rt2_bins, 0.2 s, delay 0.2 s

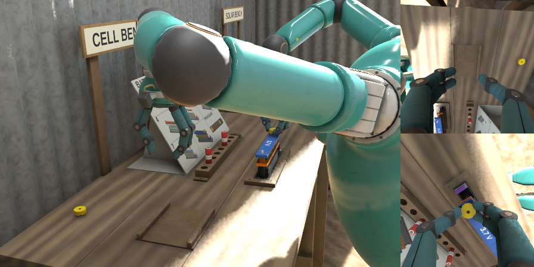R 385 -145 949, 1 -1 -100, -97 24 -1, 17, tips 0 -18 145, 12 17 146, -12 16 146. L 382 337 1042, 0 0 -100, 96 27 0, 41, tips 0 29 145, 12 -28 147, -12 -28 147. Base. Camera -141 905 1322, 58 -76 -31, -80 -59 -4

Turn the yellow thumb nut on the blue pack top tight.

0 128 127 128 128 128 48 251 128 128 128 128 128 128 128 128 128 128 128 128 128 128 128 173 128 128 128 128 128 128 128 128 128 128 128 128
